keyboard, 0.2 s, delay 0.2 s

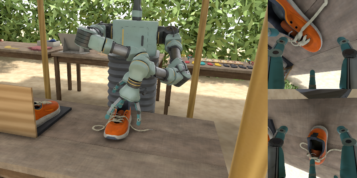R -30 418 1088, -30 95 3, 73 25 -63, 142, tips 0 -82 147, 71 41 147, -71 41 147. L -33 425 897, -28 96 6, 90 29 -33, 142, tips 0 83 146, 71 -41 147, -71 -41 147. Base. Camera 535, 1 32 95, 100 -5 0

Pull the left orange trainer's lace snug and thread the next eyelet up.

R> f7 L> a1 f7
